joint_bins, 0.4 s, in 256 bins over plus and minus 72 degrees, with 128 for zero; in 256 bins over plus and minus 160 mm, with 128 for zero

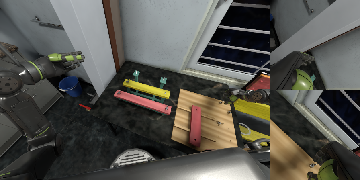R joints 8 94 -49 79 98 -14 9, 366 -656 94, -1 0 -100, 93 -37 -1, 18, tips 15 24 124, 15 70 126, 6 43 74, -10 40 66, -21 39 60. L joints 30 18 9 133 51 -92 101, 476 154 433, 36 -93 -11, -84 -37 40, 96, tips 15 12 123, 21 -106 124, 4 -106 125, -13 -107 122, -28 -104 102. Torso joints 452. Base. Head -8 52. Camera 96 -13 664, 61 -9 -79, -14 -99 0

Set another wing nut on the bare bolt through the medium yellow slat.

135 111 132 99 154 117 85 46 128 128 128 128 128 128 128 128 128 128 128 128 128 128 128 128 128 128 128 128 128 128 255 128 128 128 128 128 128 128 128 128 128 128 128 128 128 128 128 128 128 128 128 128
